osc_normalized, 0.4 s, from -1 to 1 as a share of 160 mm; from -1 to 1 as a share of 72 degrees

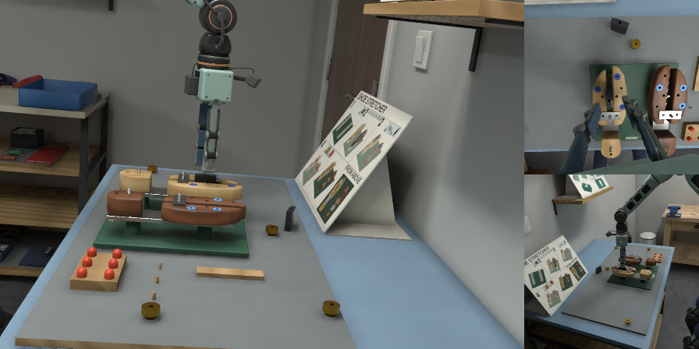R 546 53 939, 0 -1 -100, 25 -97 1, 49. Base. Camera 544 -1156 1229, 10 96 -25, 99 -7 10

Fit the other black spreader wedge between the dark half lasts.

[0.622, -0.065, -0.037, 0.005, -0.002, 0.449, 0.53, 0.000, 0.000, 0.000]
